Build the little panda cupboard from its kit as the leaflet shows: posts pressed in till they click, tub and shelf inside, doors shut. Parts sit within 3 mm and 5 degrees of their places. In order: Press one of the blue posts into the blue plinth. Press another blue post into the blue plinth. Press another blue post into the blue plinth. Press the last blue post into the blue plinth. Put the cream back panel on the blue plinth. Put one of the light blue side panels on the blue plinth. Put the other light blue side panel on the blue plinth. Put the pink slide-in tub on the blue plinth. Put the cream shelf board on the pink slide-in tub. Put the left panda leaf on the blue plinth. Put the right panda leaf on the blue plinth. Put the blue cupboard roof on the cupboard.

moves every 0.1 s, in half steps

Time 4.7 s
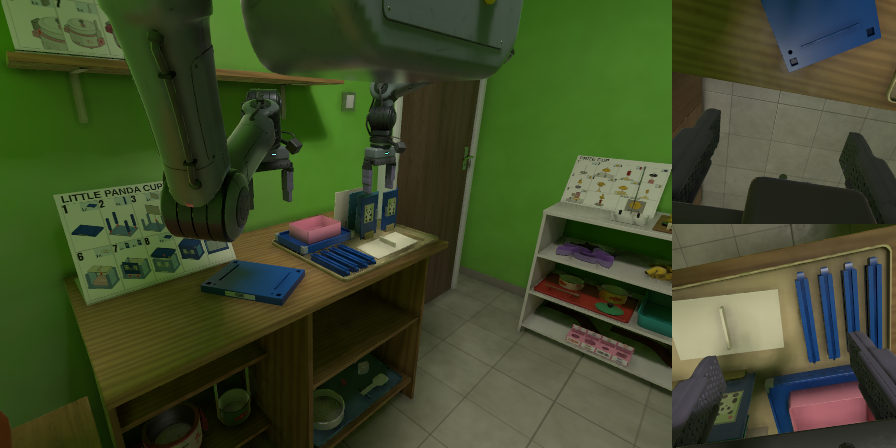C520 R534565513500600500426500433094e594466484 L460557445500600500574500567094e457533359

hold
hold
R502500500500496500500
R504500498500492500500
R508502496498486500500
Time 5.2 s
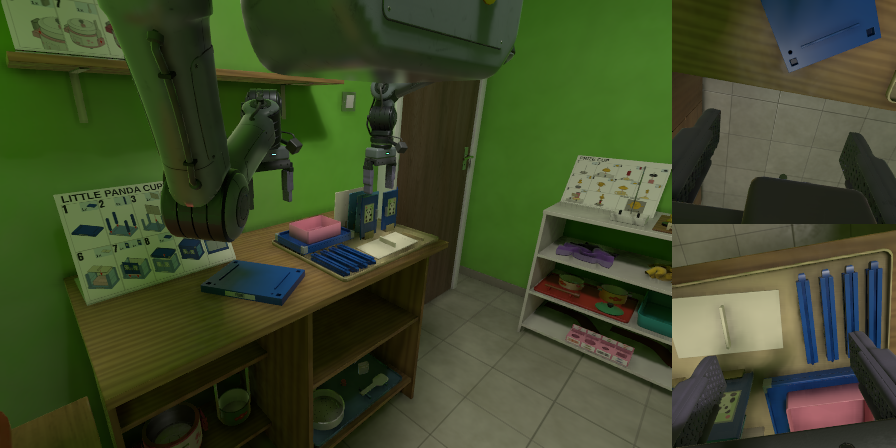C520 R534565513500600500429500430094e594466484 L460557445500600500574500567094e457533359

R510504494498482500500
R514502492498476500500
R516502492496470498500
R520504492496466498500
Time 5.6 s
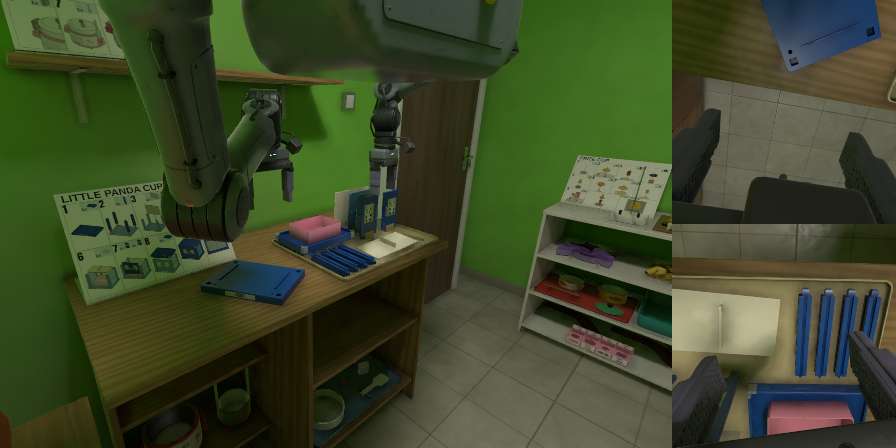C520 R538565511501600497445499417094e596465483 L460557445500600500574500567094e457533359

R522504490496462500500
R526504488494458500500
R526504486494454500500
R528504487494450502500
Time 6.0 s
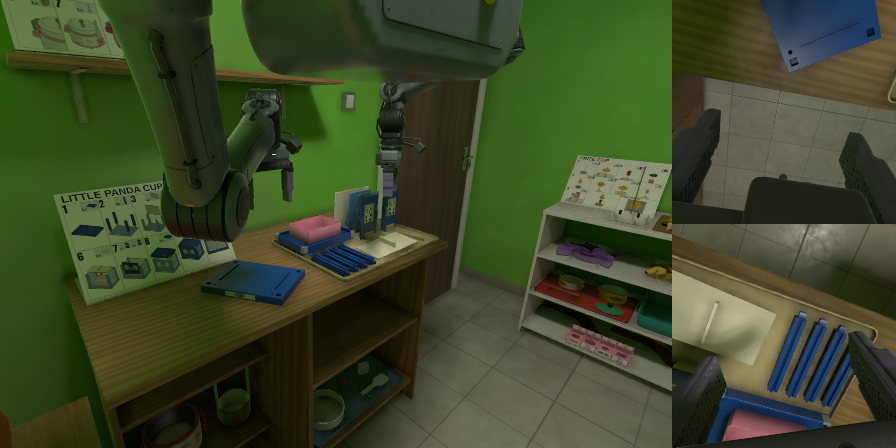C520 R543566509502600494476495403094e598464482 L460557445500600500574500567094e457533359

R530502485492448502500e516504488
R530502485492444502500
R532502485492442502500
R532500485492440504500
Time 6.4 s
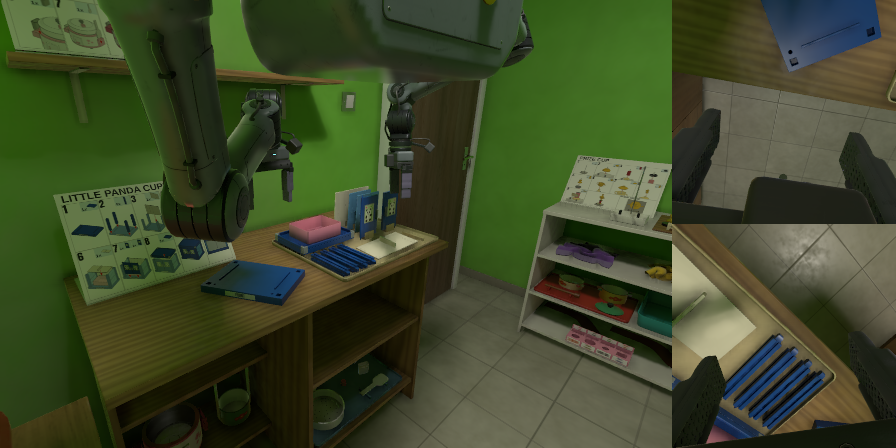C520 R550567505504599489520489403094e602464479 L460557445500600500574500567094e457533359

R534500485492438506500
R536500485492438506500
R536498483492438506500
R534496485492438506500
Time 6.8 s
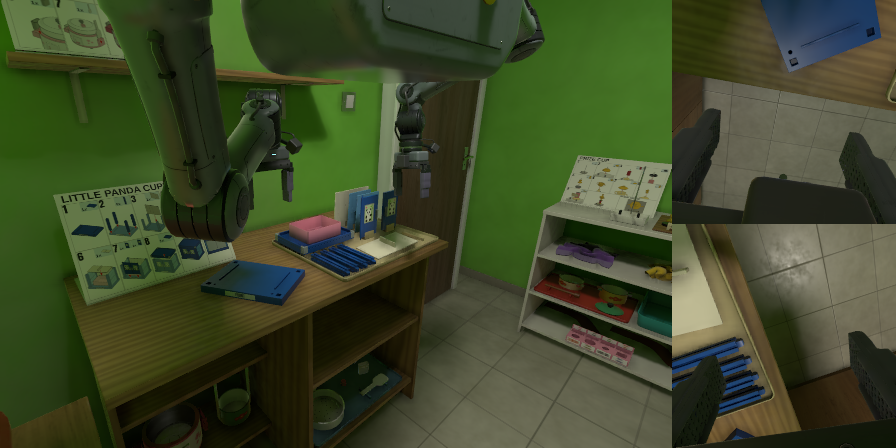C520 R558566502506599485564485424094e606461477 L460557445500600500574500567094e457533359

R534496485490438506500
R532496485490438508500
R530496485490440508500
R532494487492442508500
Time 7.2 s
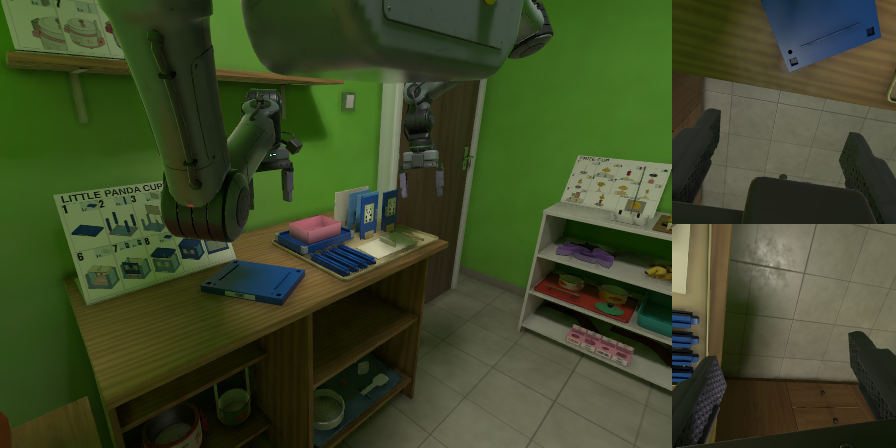C520 R566565498508598481592485463094e609459474 L460557445500600500574500567094e457533359

R528494489492444510500
R528494489490448508500
R526494488490450508500
R524494488492454508500
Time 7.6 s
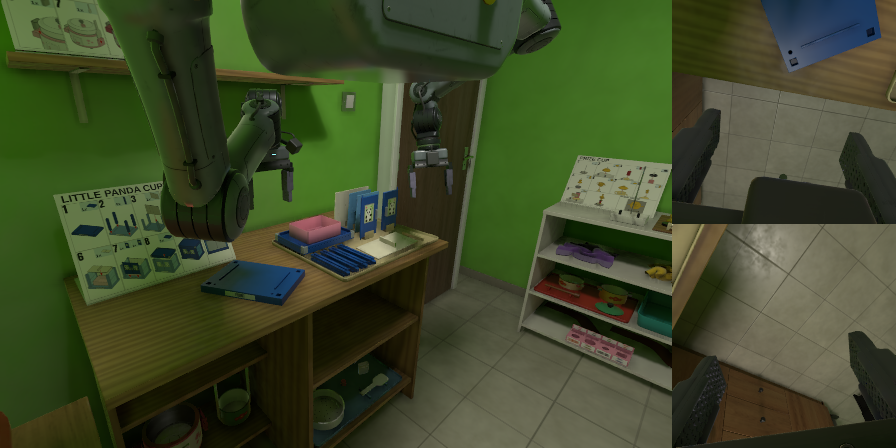C520 R572564496510597478600491503094e611457472 L460557445500600500574500567094e457533359

R522494490494458508500
R518494492494462506500
R516494492494468506500
R514494492494472506500
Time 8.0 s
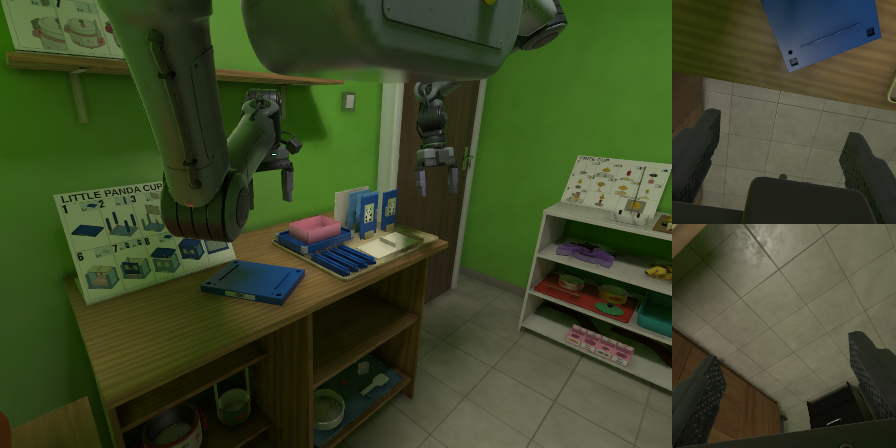C520 R576563494511597476595497531094e613455470 L460557445500600500574500567094e457533360

R512496494494478504500
R508498496496482504500
R506498498498488502500e500490500 Le502500500
R504498498500494502500
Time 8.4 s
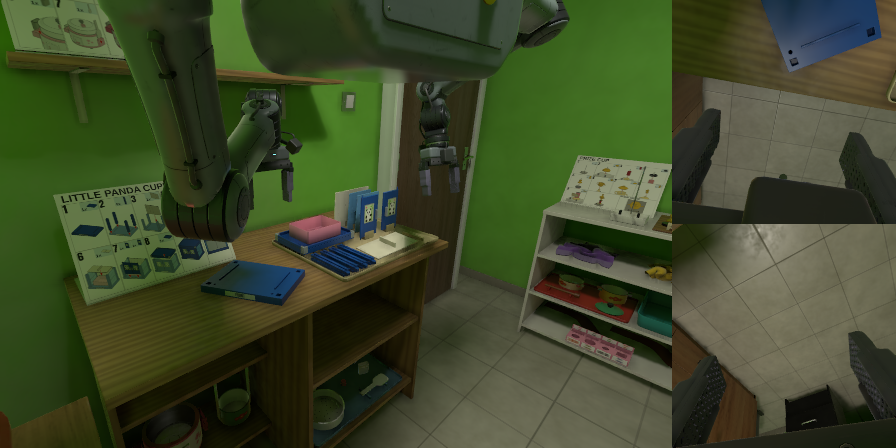C520 R578562493512596475591500542094e613453470 L460557445500600500574500567094e457533359

hold
R500500502500498500500
hold
hold
hold
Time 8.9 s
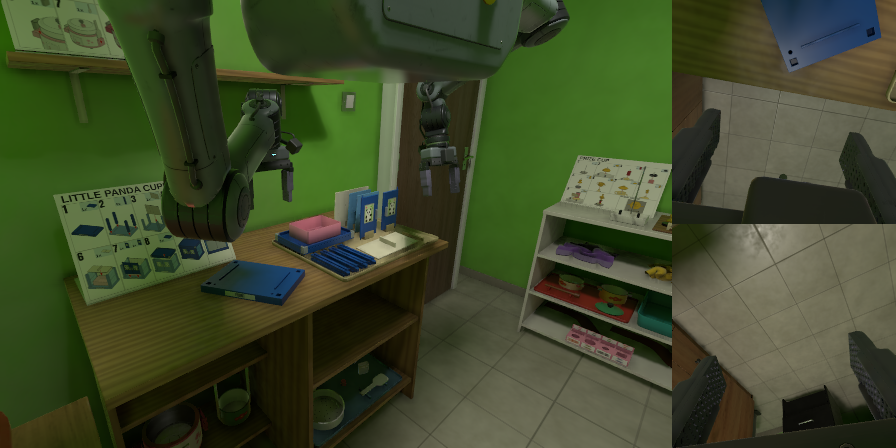C520 R578562493512596475590500544094e613453470 L460557445500600500574500567094e457533359

B502501507
B507502522
R496500500 B512503540
B516504553
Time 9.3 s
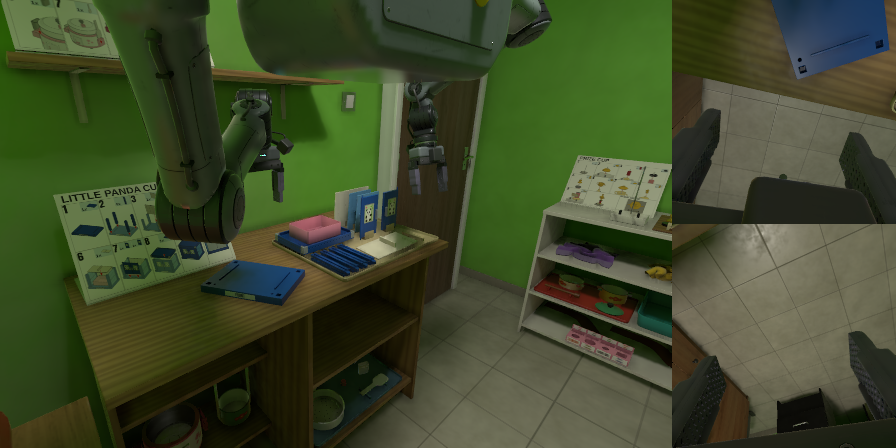C520 R567562498513596476587500549094e604453478 L453557443500600500570500572094e455533357

B519505560
B519505560
B517504555
B513503544
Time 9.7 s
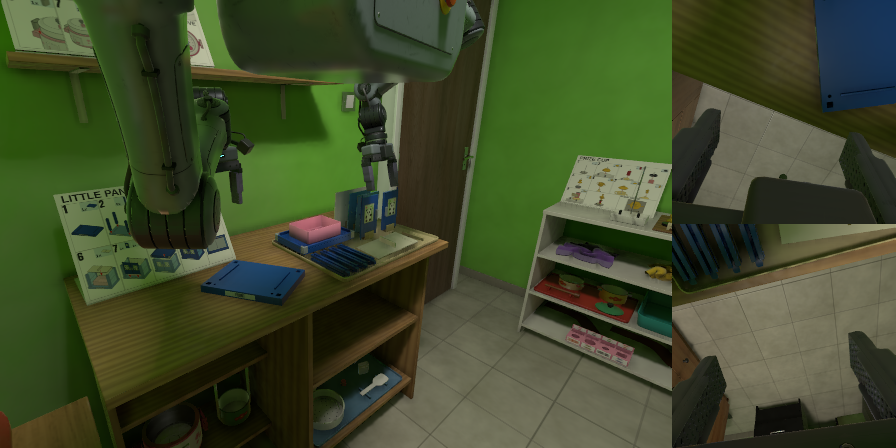C520 R533562510518596479577500564094e574453497 L431557435500600500555500583094e449533351

B509502529
B503501512
hold
hold
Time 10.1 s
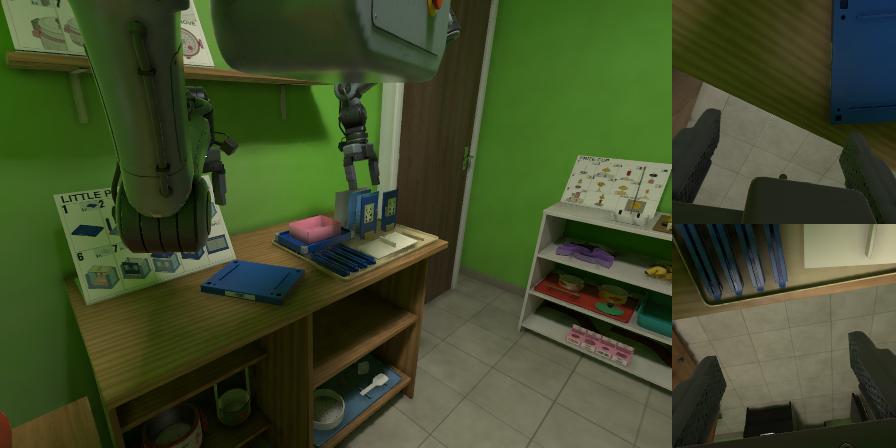C520 R524562512519596480573500568094e565453501 L426557431500600500551500586094e448533349

hold
hold
hold
hold
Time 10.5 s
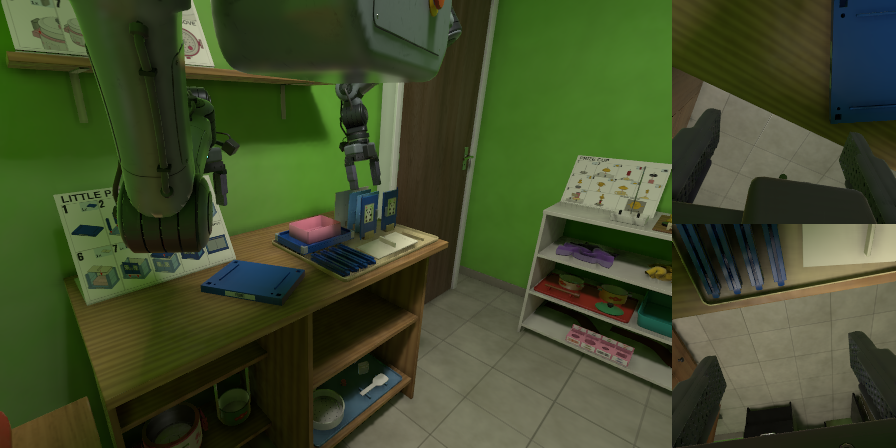C520 R524562512519596480573500568094e565453501 L426557431500600500551500586094e448533349

R492534508500500500460 L454496493514484502500
R486570516500500500460 L408492484528468505500
R480586512500500500460 L390488474530464509500
R486588514 L397486470526466510500
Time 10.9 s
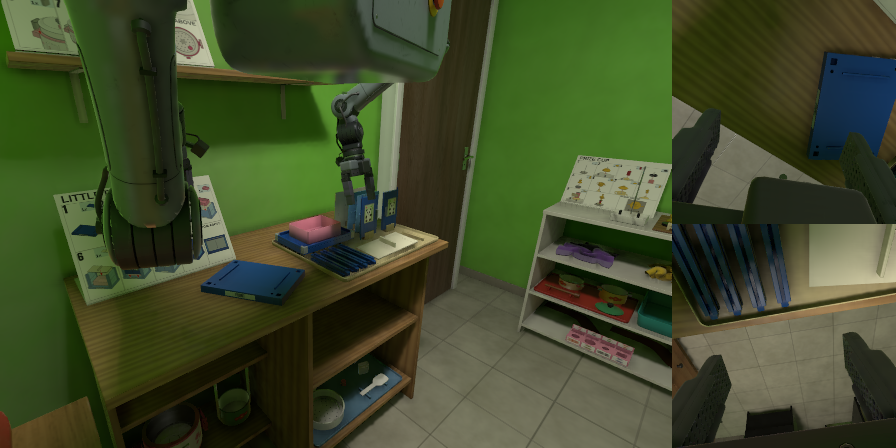C520 R521575515519596480573500568086e559462503 L410556428495599516534487593094e447535343

R490590514500500500460 L399482466524468512500
R490592510500500500460 L401478458524468514500
R492592506502500500473 L403476452522470516500
R496586506 L405474448518470518500
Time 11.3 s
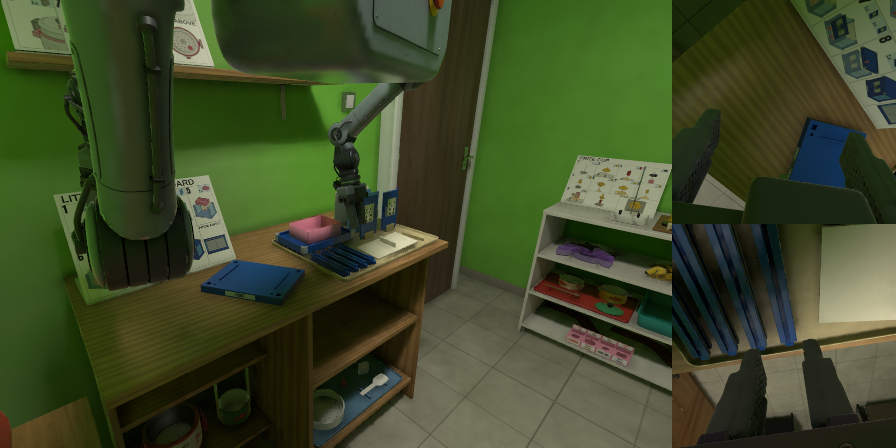C520 R519598517519596479573500568031e550476504 L385550418477592531511471595094e447536336

R498574506 L409470444516472518500
R498562502 L419468443516474518500
R500536500 L453480465510484512500
hold
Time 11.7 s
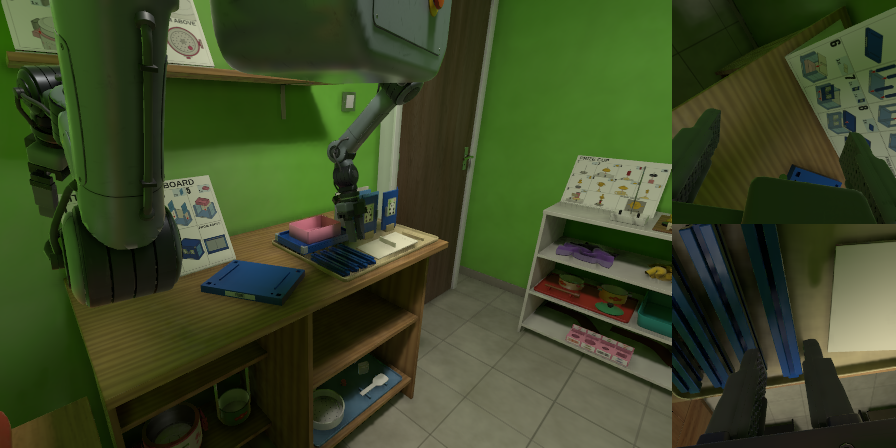C520 R519609517519596479573500568031e544486503 L371545408463586535500463593094e446537329

L500500502
hold
R498504498
R498522498500502502500
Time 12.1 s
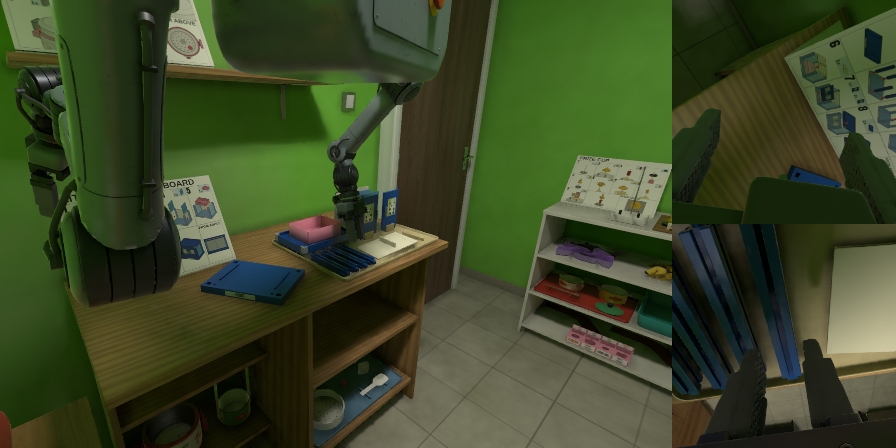C520 R519609518519596480573500568031e544486503 L371545408463586535500463593094e445537329

R498540498
R500546498
R500544500
R502540502
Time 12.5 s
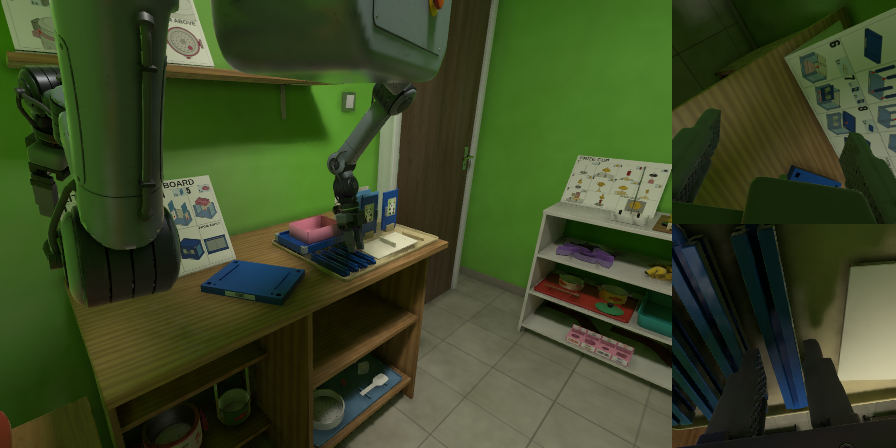C520 R519619517518596480574500567031e539493500 L371545408463586534500463593094e445537329

R500536500
R500522500
R500506500
hold
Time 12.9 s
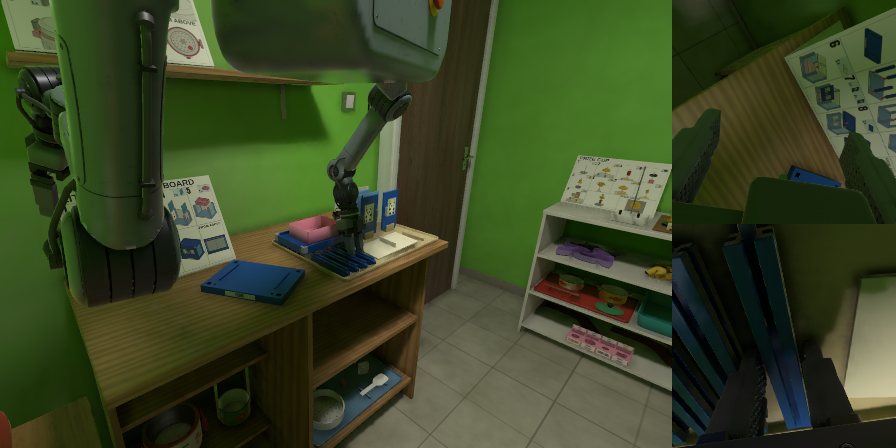C520 R519623517518596480574500568031e536497499 L371545409463586535500463593094e445537329

R500500502500500500470
hold
hold
hold
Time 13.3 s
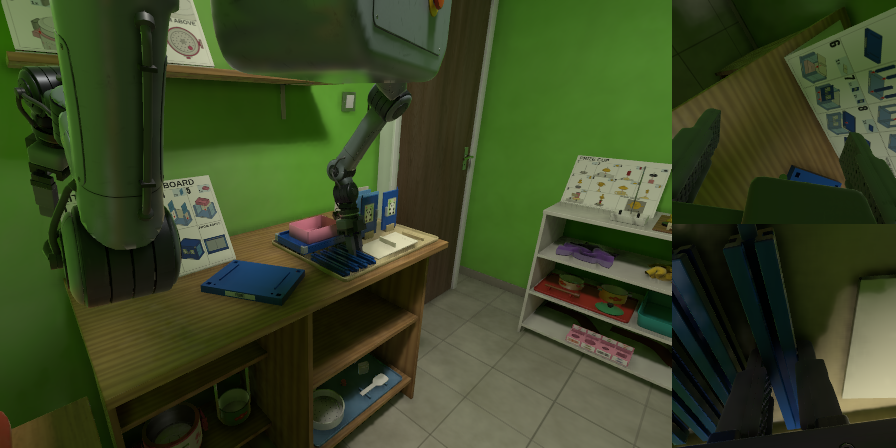C520 R519623517518596480574500568022e536497499 L371545408463586535500463593094e445537329

hold
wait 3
R500470498
R492440496502500502500
R462432485508496508500
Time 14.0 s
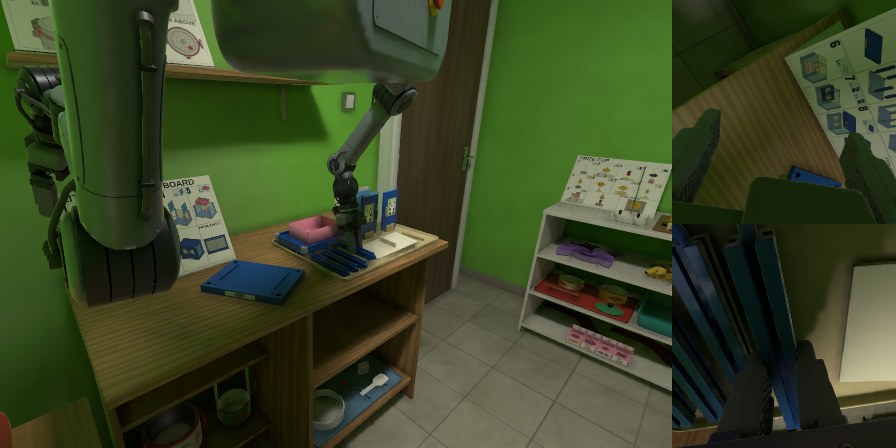C520 R518617517518597481574500568021e541491501 L371545408463586535500463593094e445537329

R427440465516492516500
R403452452524488524500
R397462450527484533500
R393468448529484537500
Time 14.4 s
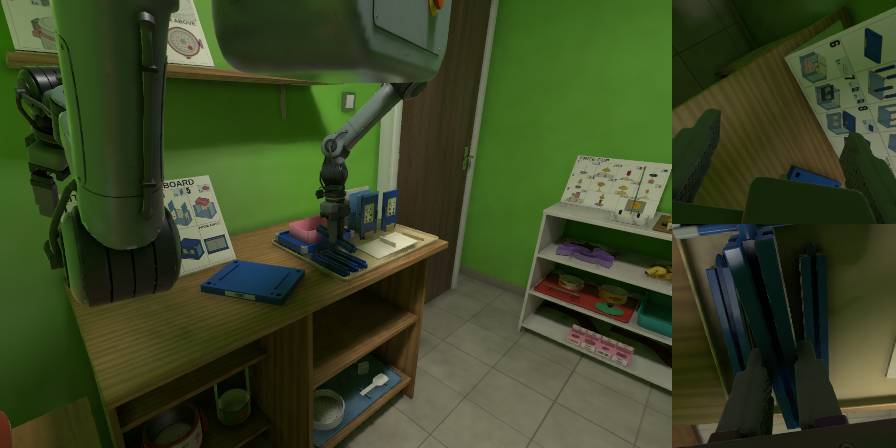C520 R499605508501600499567500574021e549482503 L371545408463586535500463593094e445537329

R391472448531484539500
R387474448531482543500e504506496
R387476446531480545500e498518494
R387476446531480547500
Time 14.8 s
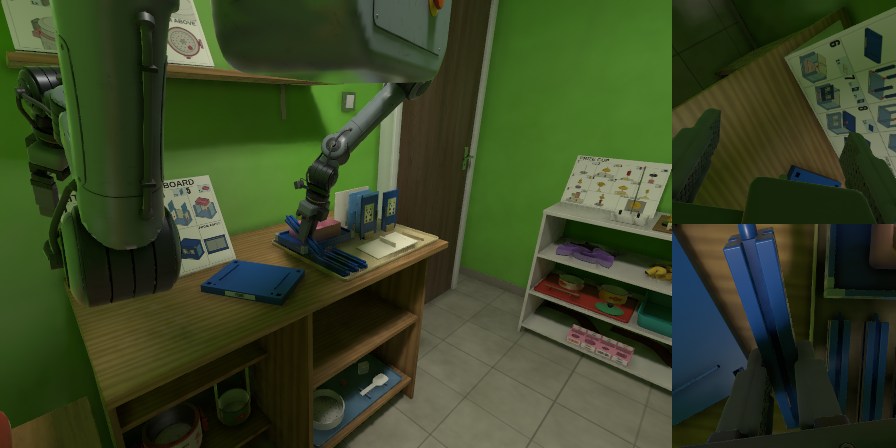C520 R474599497469593520556501583021e550483502 L371545409463586535500463593094e445537329

R387476444529482547500
R387476444527482549500
R389476444525480548500
R391478442525480548500
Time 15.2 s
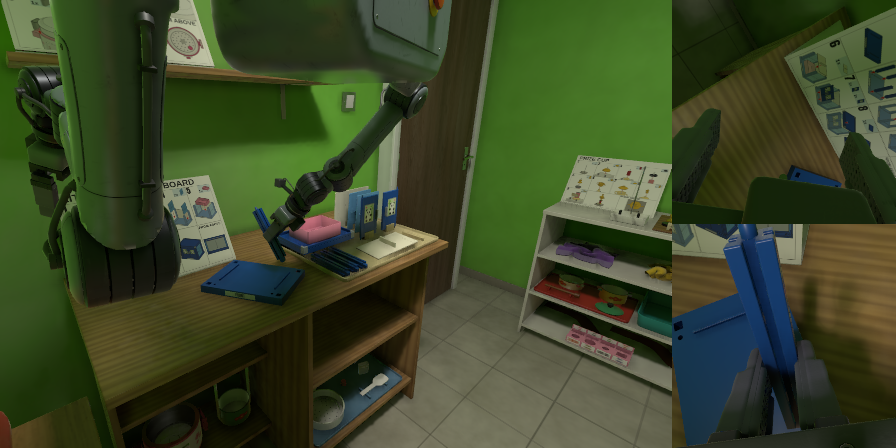C520 R452594486440574530545501589021e546497497 L371545408463586534500463593094e445537329

R389480440523482548500
R389482438519484546500
R389488438517484542500
R395502440513486536500e421570437
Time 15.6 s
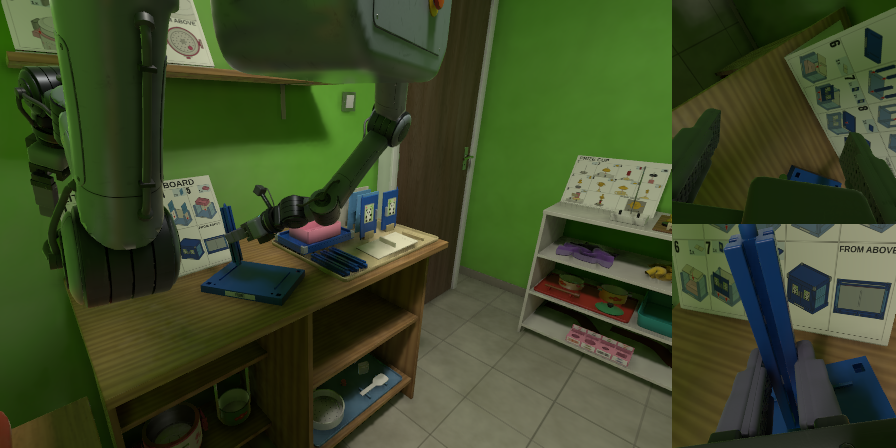C520 R424589471413540529532501595021e533515485 L371545408463586534500463593094e445537329

R405516444510490526500
R441530465506494514500
R480534488
R502524500
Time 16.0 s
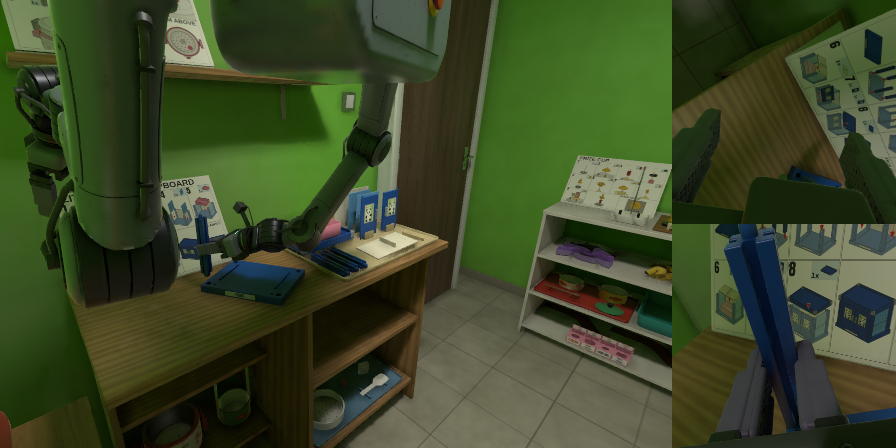C520 R410594463407527526527501596021e521525473 L371545408463586534500463593094e445537329

R502508500
hold
hold
hold
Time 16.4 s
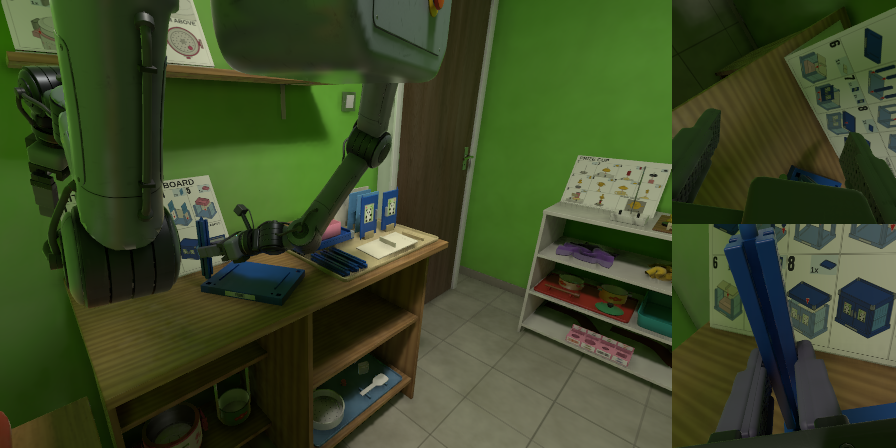C520 R411596463407527526527500596021e521525473 L371545408463586535500463593094e445537329

R500510498
R500518496
R502526496
R502530500
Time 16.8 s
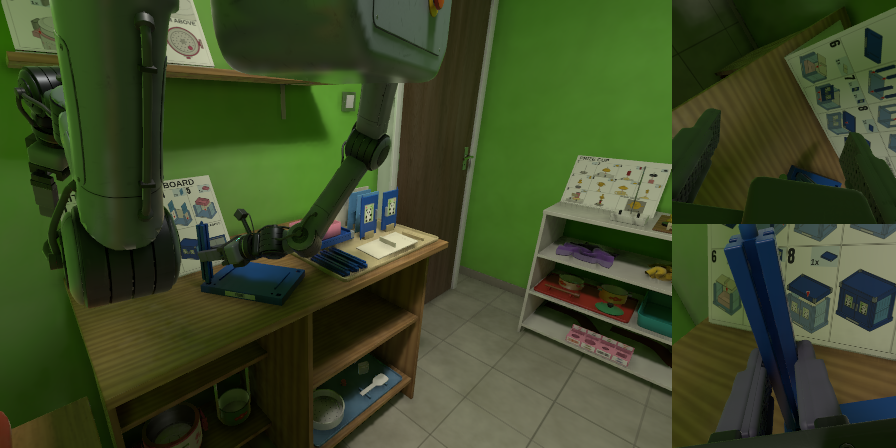C520 R411599462407527526527500596021e520527470 L371545408463586534500463593094e445537329

R500530500
R500528500
R502524500
R502524500
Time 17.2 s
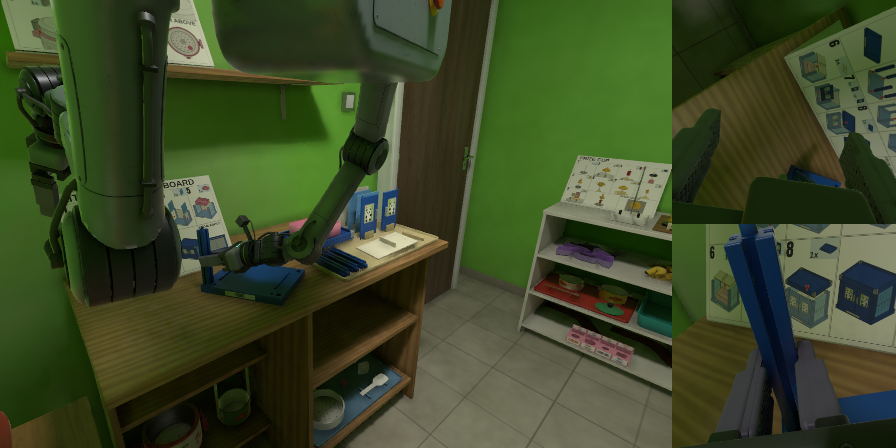C520 R411602463407525526527501596022e518529466 L371545409463586535500463593094e445537329

hold
hold
R502514500500500496510
R500506500500500500509
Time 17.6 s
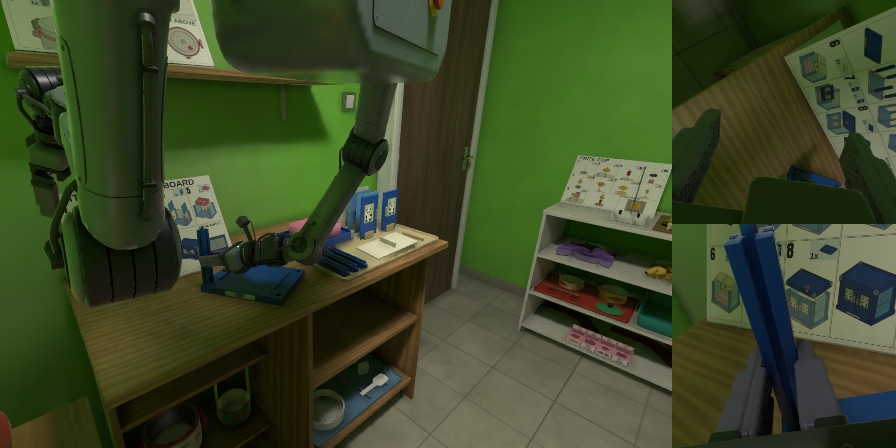C520 R411602463406524526527500596022e518529466 L371545409463586535500463593094e445537329

R500504502
hold
hold
hold
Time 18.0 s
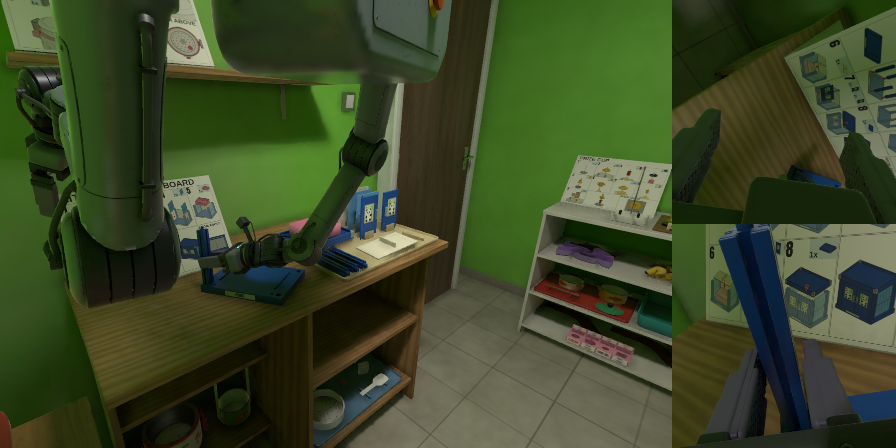C520 R411603463406524526527501596031e518529466 L371545408463586535500463593094e445537329

hold
hold
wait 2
R540488495
R582478494500502496500
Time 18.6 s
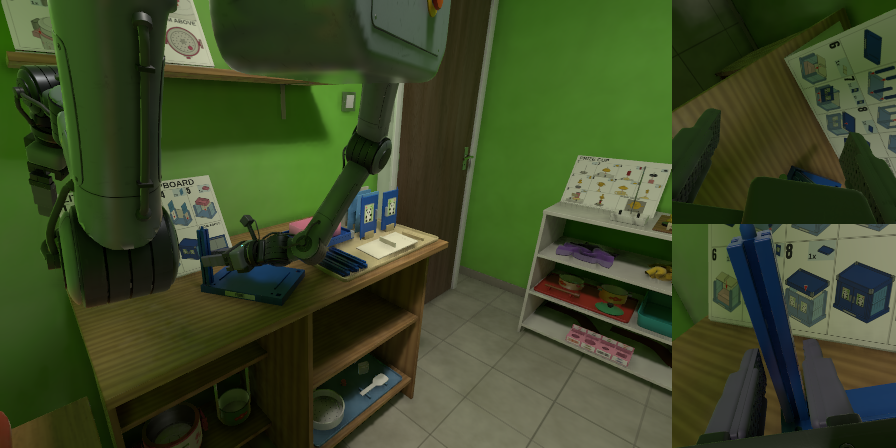C520 R416601462407525526527501596031e521528468 L371545408463586534500463593094e445537329

R610484520494508478500
R611490548487514460500
R611496564483518452500e572416587
R611504564479518448500
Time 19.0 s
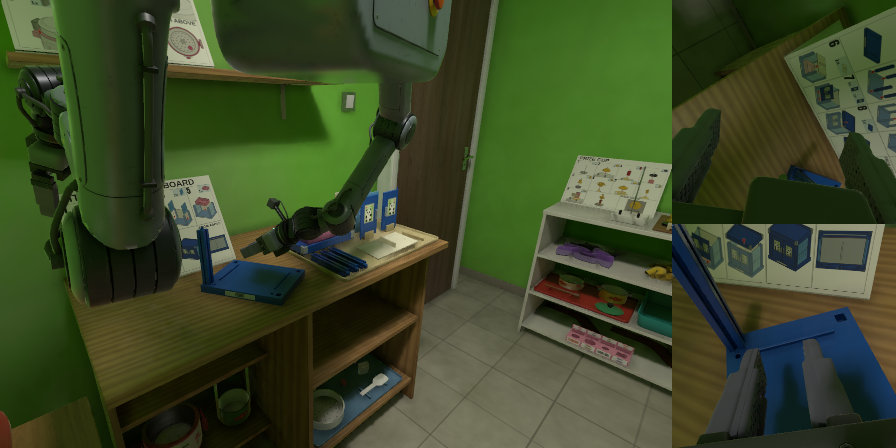C520 R442600472422554532538501592031e538515484 L371545409463586535500463593094e445537329

R609506560475520444500
R603506560473520445500
R597506556473518449500
R591504552473518453500
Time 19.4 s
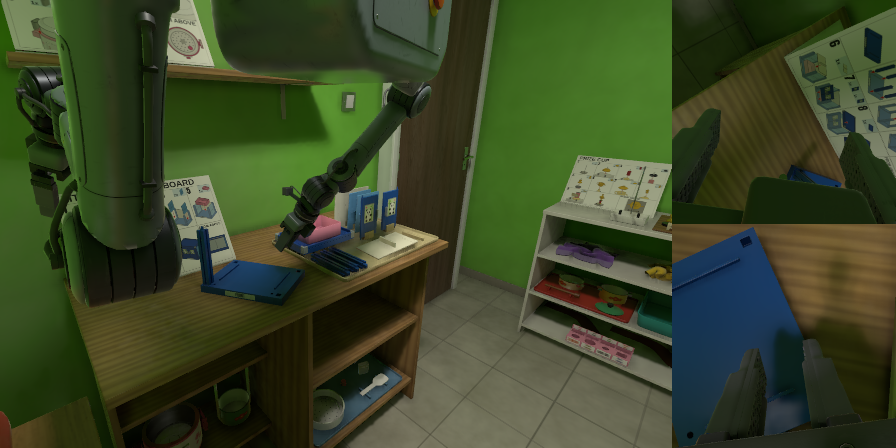C520 R464601484454585526551501586031e549495497 L371545409463586535500463593094e445537329

R591504552471518453500e505436530
R595506554469518451500e494450526
R605504560465520449500
R611504560461522449500
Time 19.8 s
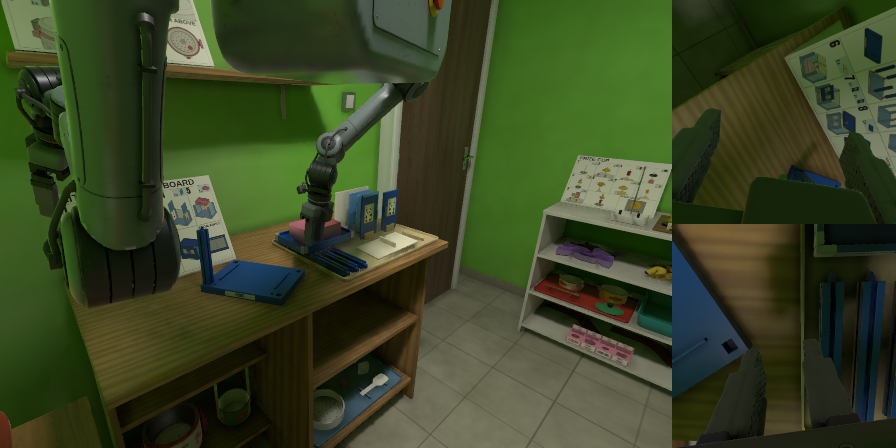C520 R486602496490599507563501577031e549483502 L371545408463586535500463593094e445537329

R613506562461522451500
R613508562461520455500
R597516554469516467500
R567532539482508482500
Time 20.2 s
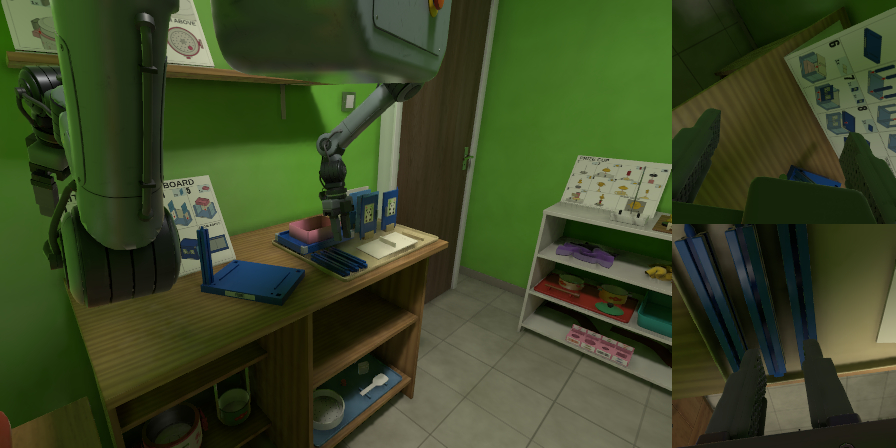C520 R508605509517597482573500568031e545484503 L371545409463586535500463593094e445537329

R538534523492504492500
R514516508
R504502504
hold
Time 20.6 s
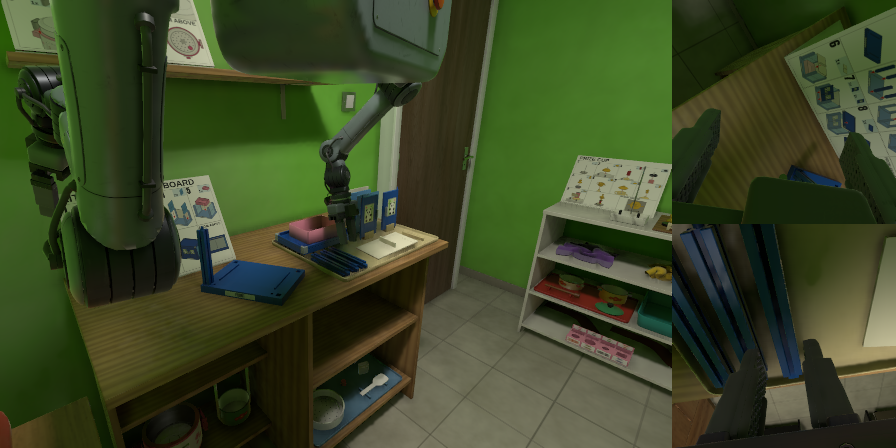C520 R512608511518596480574500568031e543487503 L371545409463586535500463593094e445537329

hold
R500522500
R500542500
R498548496
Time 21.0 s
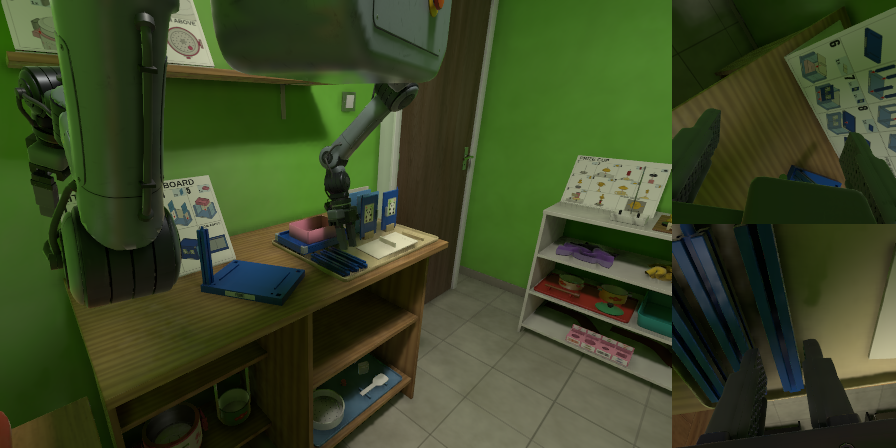C520 R511614511518596479574500567031e541490502 L371545408463586534500463593094e445537329

R500544500
R502542500
R500536500
R498522500
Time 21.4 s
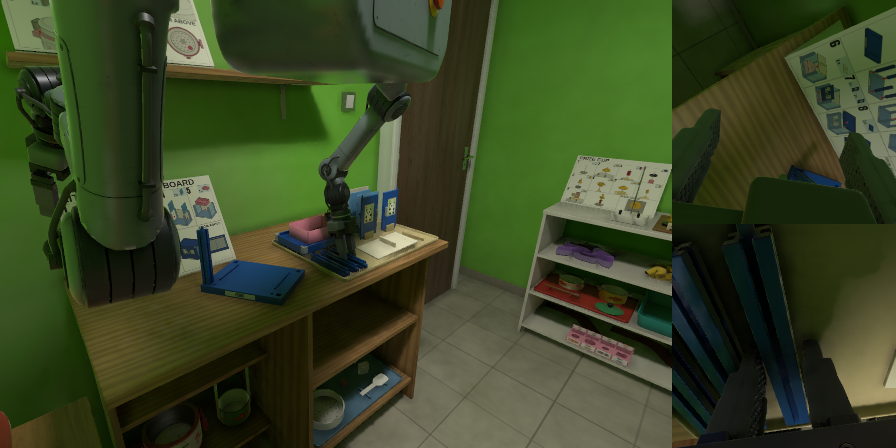C520 R511623511518596479574500567031e535497499 L371545408463586534500463593094e445537329

hold
R502500502
R502500500502500500470
R500500500
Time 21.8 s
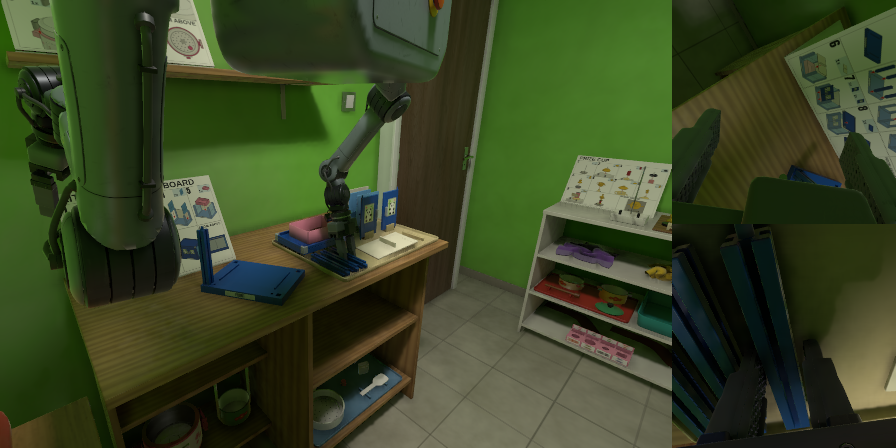C520 R512623511519596480574500568031e535497499 L371545408463586535500463593094e445537329

hold
hold
hold
hold
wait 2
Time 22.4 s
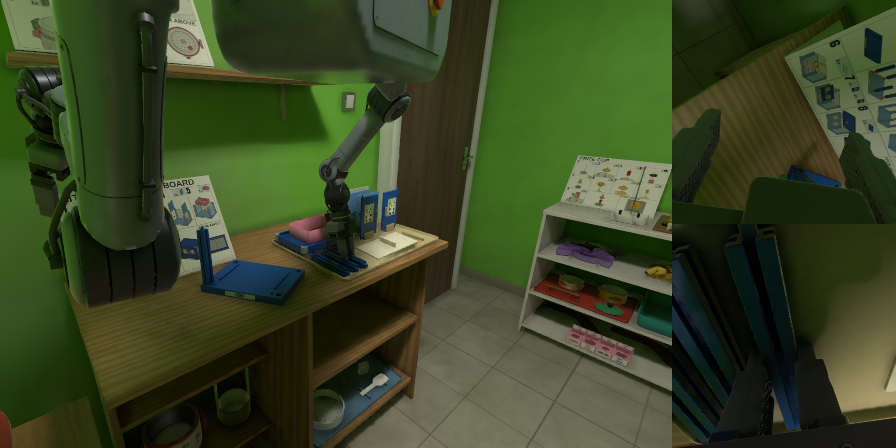C520 R512623511518596480574500568021e535497499 L371545408463586535500463593094e445537329

R498472500
R492444500502498502500
R464432499512494510500
R430432491522488522500
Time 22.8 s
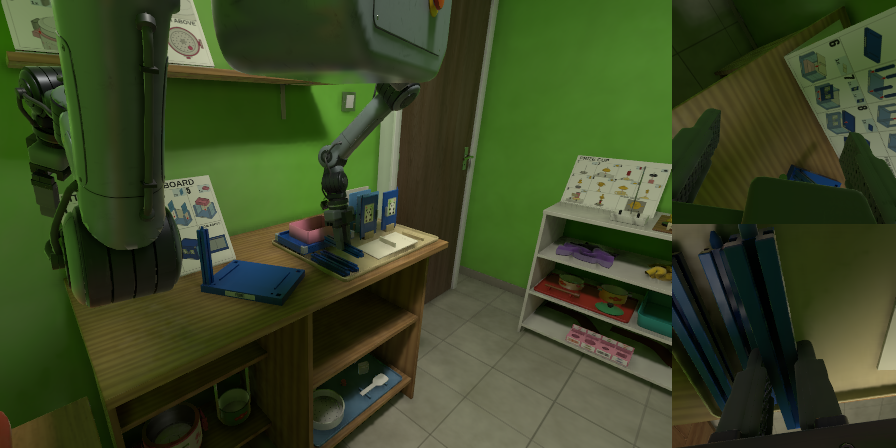C520 R506611510513598488571499570021e542490502 L371545409463586535500463593094e445537329

R406446486529484533500
R398460488533482539500
R396466488535482543500
R396470488535480545500
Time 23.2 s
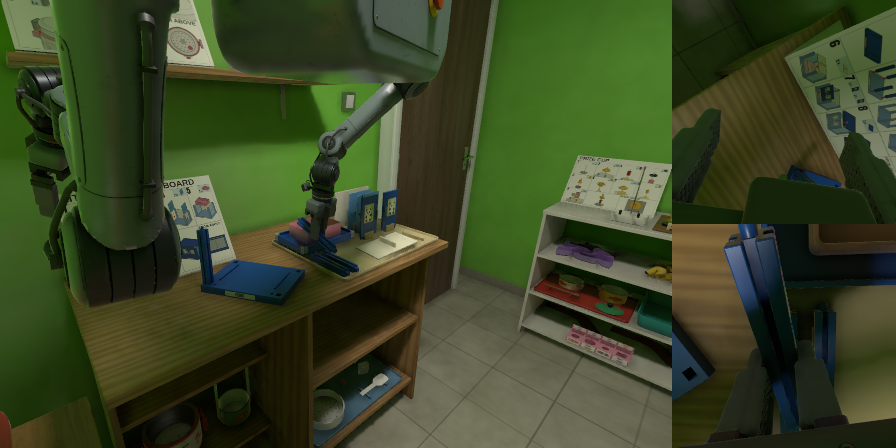C520 R483602508484598513561499579021e549482503 L371545408463586535500463593094e445537329

R398474486531480547500
R398474486529480547500
R400474486529480549500
R400474484529482551500
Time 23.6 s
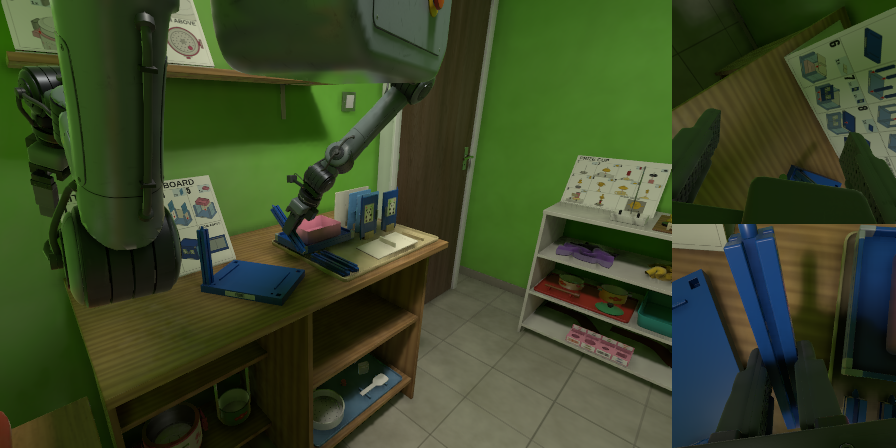C520 R460596505448581528548500588021e551485501 L371545409463586535500463593094e445537329

R400476482527482551500e476554482
R396478482525480552500
R390478482523480554500
R390484476521480550500
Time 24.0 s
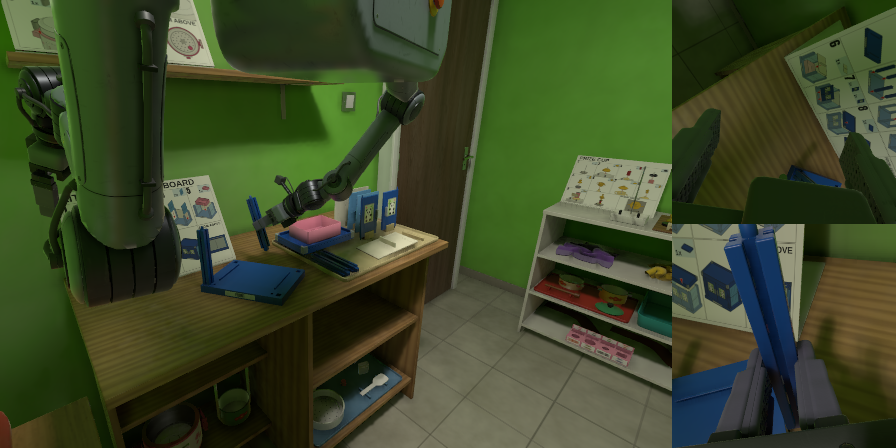C520 R437591500418549530535501594021e544499496 L371545408463586534500463593094e445537329

R392500474517484544500
R402518478513488536500
R442530485508492520500
R482534494
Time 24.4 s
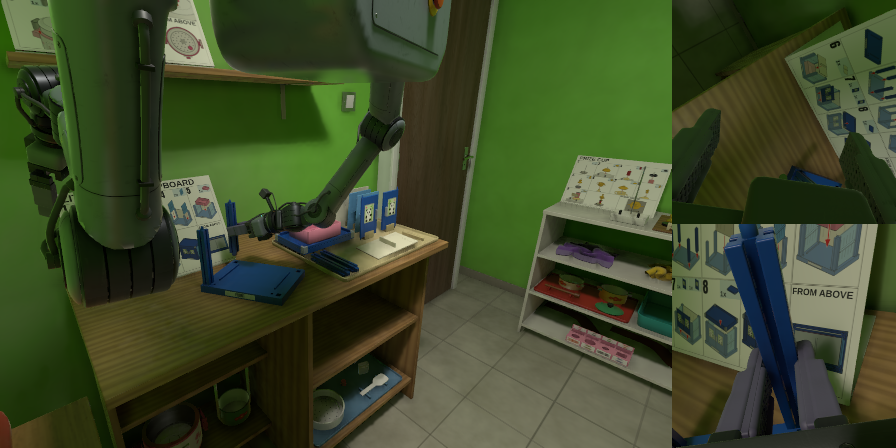C520 R420594497408527526528500596021e531515485 L371545408463586534500463593094e445537329

R500524500
hold
hold
hold
hold
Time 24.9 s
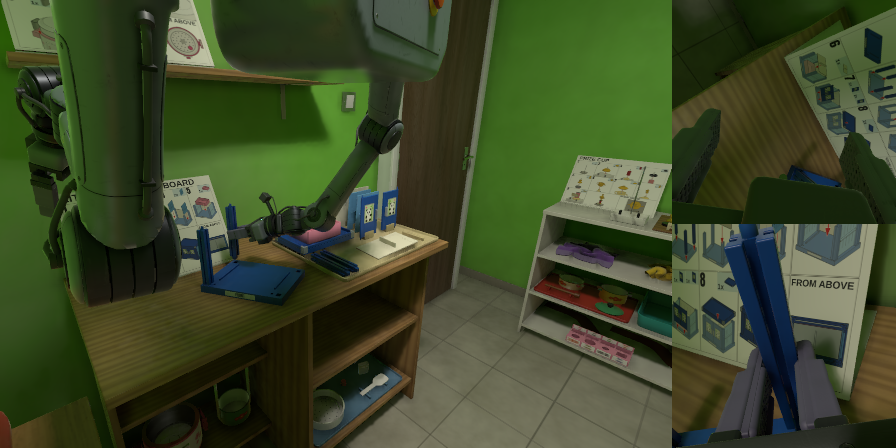C520 R420596497408528526527500596021e529517483 L371545408463586535500463593094e445537329

hold
R502508500
R504516500502500502500
R502524500
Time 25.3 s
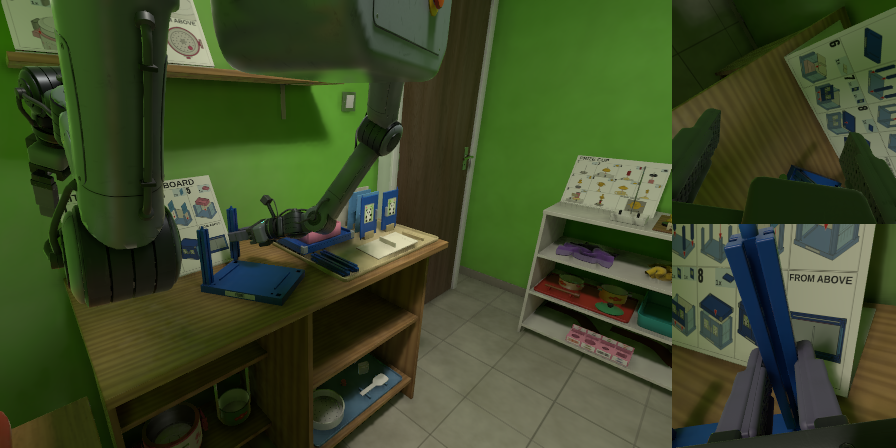C520 R421599497407527526527499596021e528518481 L371545409463586535500463593094e445537329

R500530500
R500530500
R500528500
R502526498
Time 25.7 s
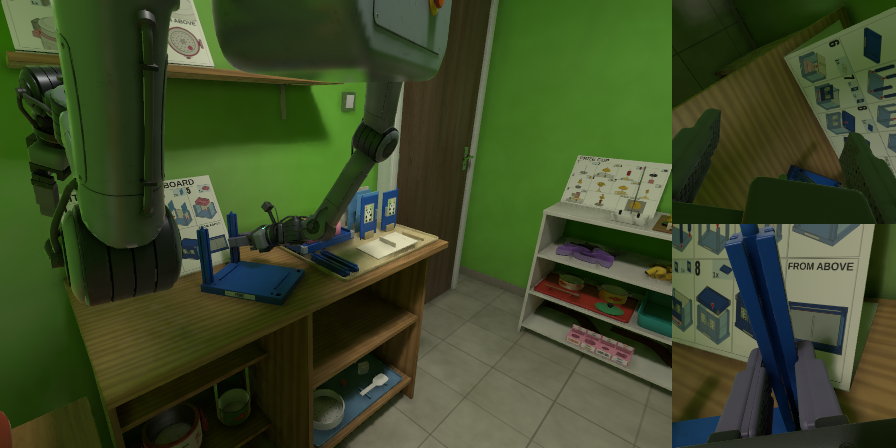C520 R420602497407525526527500596022e525522477 L371545409463586535500463593094e445537329

hold
hold
R502514500500500496510
R502504500500500500509
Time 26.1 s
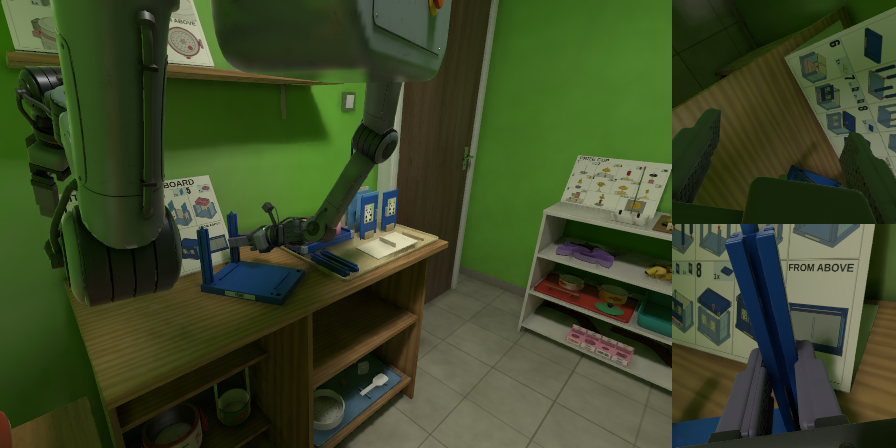C520 R420602497406523526527500596022e525523476 L371545409463586535500463593094e446537329

hold
R500502500
hold
hold
